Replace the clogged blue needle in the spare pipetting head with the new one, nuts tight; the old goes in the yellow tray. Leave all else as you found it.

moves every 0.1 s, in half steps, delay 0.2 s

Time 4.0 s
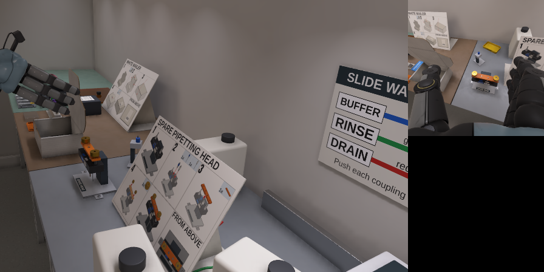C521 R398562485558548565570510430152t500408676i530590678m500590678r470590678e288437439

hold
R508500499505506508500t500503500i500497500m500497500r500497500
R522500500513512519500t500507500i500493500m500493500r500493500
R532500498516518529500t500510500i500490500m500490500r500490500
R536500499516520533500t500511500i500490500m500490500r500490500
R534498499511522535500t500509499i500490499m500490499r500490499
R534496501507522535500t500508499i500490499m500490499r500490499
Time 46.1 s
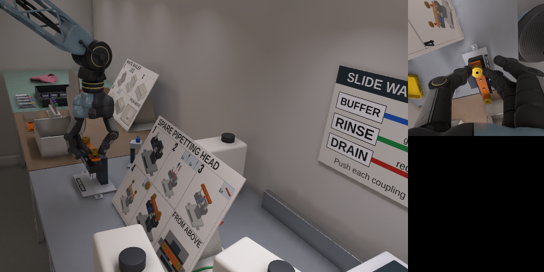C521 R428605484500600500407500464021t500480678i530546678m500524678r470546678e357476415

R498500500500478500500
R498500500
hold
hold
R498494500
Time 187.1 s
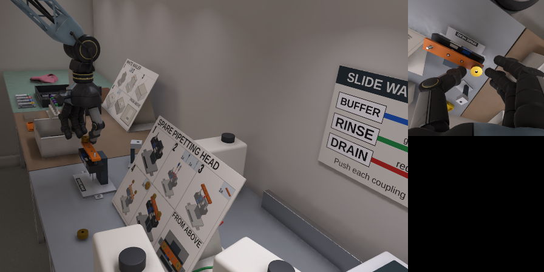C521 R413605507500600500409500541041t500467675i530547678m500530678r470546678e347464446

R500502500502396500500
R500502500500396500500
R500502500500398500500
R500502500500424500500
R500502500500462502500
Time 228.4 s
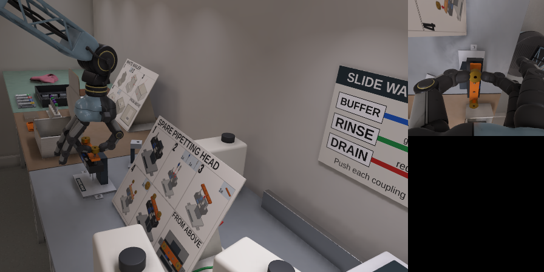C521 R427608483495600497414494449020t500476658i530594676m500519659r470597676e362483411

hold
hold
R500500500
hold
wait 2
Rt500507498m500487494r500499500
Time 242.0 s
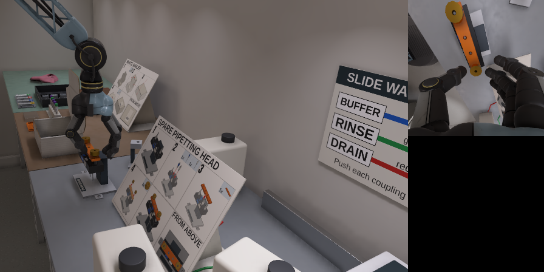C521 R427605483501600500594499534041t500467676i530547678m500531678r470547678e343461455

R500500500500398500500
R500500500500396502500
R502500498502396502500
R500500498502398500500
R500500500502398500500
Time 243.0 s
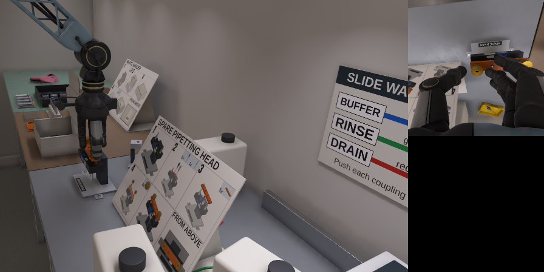C521 R428605483499600500445500583041t500467676i530547678m500531678r470547678e350466435

R500500500500398500500
R500500500500398500500e518524451
R500502500500398500500
R500504500502398500500
R500502500502398500500
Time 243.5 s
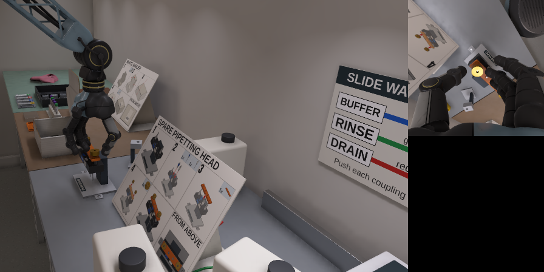C521 R427605483500600499402500518041t500467676i530547678m500531678r470547678e353469426

R500502502500422500500
R500502500500460500500
hold
hold
hold
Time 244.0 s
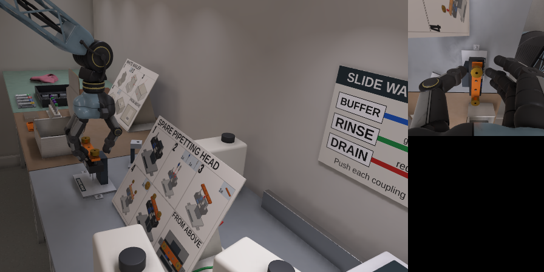C521 R428605483500600499414499449041t500467676i530547678m500531678r470547678e357475416

Rt500512500m500490501
Rm500484497
Rm500484496
Rm500483494
Rt500505500m500481493
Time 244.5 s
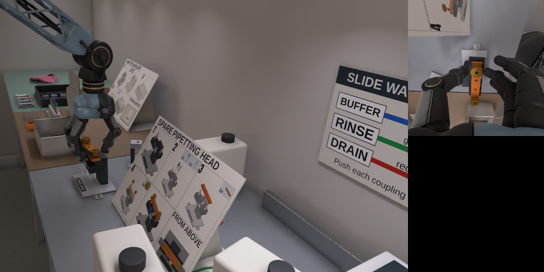C521 R427606483500600500414499449024t500475676i530547678m500523677r470547678e356475416

Rt500508500
Rt500510499
Rt500513498
Rt500514496
Rt500515494
hold
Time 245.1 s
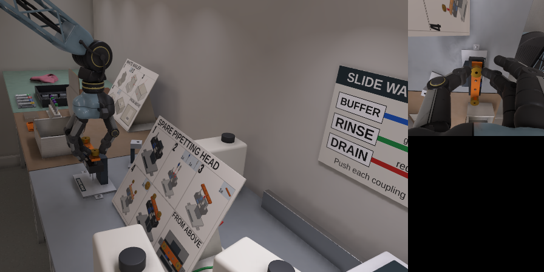C521 R428605483500600500414500449021t500478677i530547678m500522677r470547678e356475416

hold
R500500500500540500500
R500500500500580500500
R498500500498602500500
R500500500500604500500
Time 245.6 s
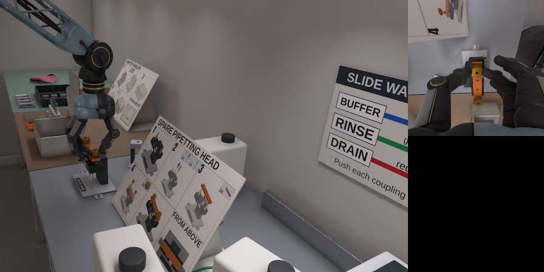C521 R428605483500600500404500473020t500479677i530547678m500523678r470547678e355473420

R500500500500604500500
R500500500500604500500
R500500502498602500500
R500500502498602500500
R502500502500602500500
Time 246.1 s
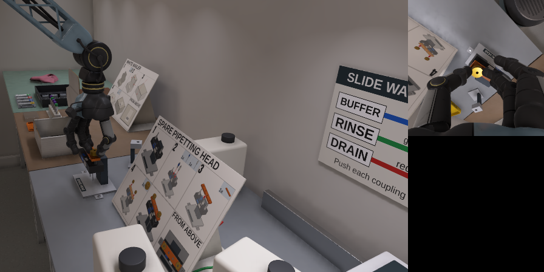C521 R427606483499600500414499551020t500480676i530547678m500523678r470547678e352468429

R502500502500604500500
R502500502500604500500
R502500502498604500500
R504500502498602498500
R504500502498602498500
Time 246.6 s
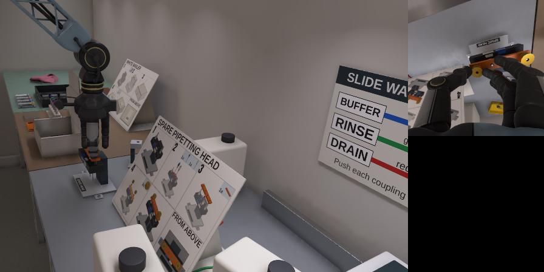C521 R427605483499600501496499600020t500479676i530547678m500523678r470547678e347464442

R504500500500602498500
R504502500500604500500
R504500500498604500500
R506500500498604500500
R506500498498602500500
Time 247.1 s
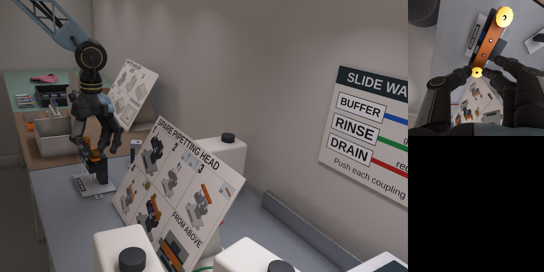C521 R426605483500600501576500565020t500479676i530547678m500523677r470547678e344462453

R504502498500602500500
R504502498498604500500
R504500496498604500500
R504502496498604500500
R502502496498602498500e491502535
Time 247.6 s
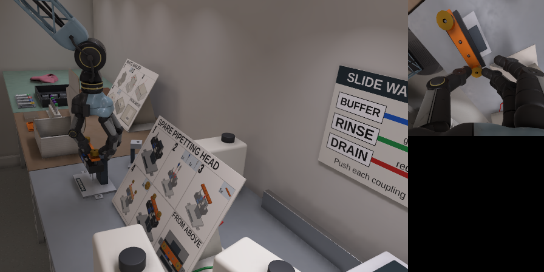C521 R427605484500600500598500481020t500478677i530547678m500522677r470547678e341461464

R502502496498602500500
R502502496498604500500
R502502496498604500500
R500502496498604500500
R500502496498602500500
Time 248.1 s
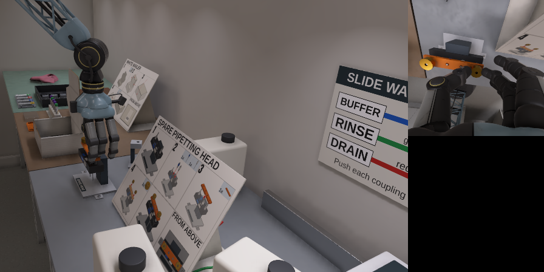C521 R427605484500600500546500411020t500478677i530547678m500522677r470547678e339462473

R500502496498602500500
R500502498498602500500
R500502498498604500500
R500502498498604500500
R500502498500604500500
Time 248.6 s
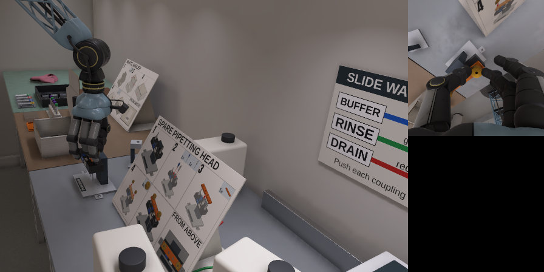C521 R428605484500600500459500409020t500478676i530547678m500522677r470547678e336465484

R500502498500602500500
R500502498498602502500
R500502500498602502500
R500502500498602500500
R500500500500578500500
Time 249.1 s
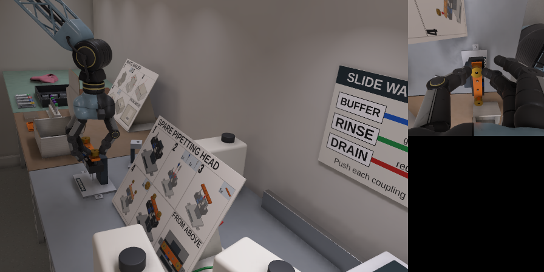C521 R428605483499600500406499467020t500479676i530547678m500522677r470547678e335469494

R500502502500540500500
hold
hold
hold
Rt500486500m500510500
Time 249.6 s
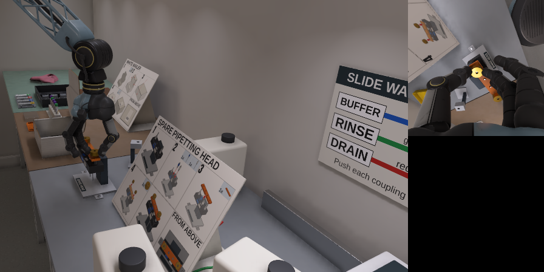C521 R428605483499600500401499511020t500479676i530547678m500523677r470547678e333472501

Rt500482499m500511499
Rt500483498
Rt500487499m500508500
Rt500498500m500501501
Rt500503501m500498501
Rt500505501
